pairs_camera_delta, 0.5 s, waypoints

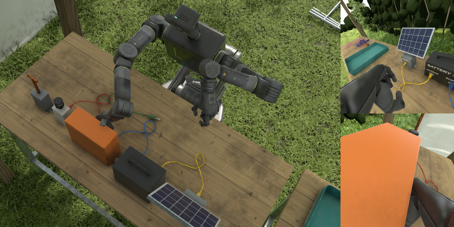R -305 88 1652, -8 76 65, -81 -43 40, 1, tips 15 35 106, 18 57 109, 7 45 63, -10 44 56, -22 42 51. L 112 26 1483, -39 60 70, -44 -79 43, 15, tips 17 -26 106, 17 -68 108, 7 -43 74, -10 -40 66, -22 -39 60. Base. Camera 1527, 6 -51 -86

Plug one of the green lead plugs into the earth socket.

R: position x=+0 y=+0 z=+0 rotation rx=+0.1 ry=+0.0 rz=-0.2 grip=+3 thumb thumb_x=+0 thumb_y=-3 thumb_z=+1 index index_x=+0 index_y=+3 index_z=+0 middle middle_x=+0 middle_y=+0 middle_z=+0 ring ring_x=+0 ring_y=+0 ring_z=+0 little little_x=+0 little_y=+0 little_z=+0 | L: position x=+1 y=-1 z=+0 rotation rx=-0.1 ry=+0.0 rz=+0.0 thumb thumb_x=-1 thumb_y=+1 thumb_z=+0 index index_x=+0 index_y=+0 index_z=+0 middle middle_x=+0 middle_y=-1 middle_z=-1 ring ring_x=+0 ring_y=+0 ring_z=-1 little little_x=+0 little_y=+0 little_z=+0 | base forward=+0 left=+0 turn_left=+0.0
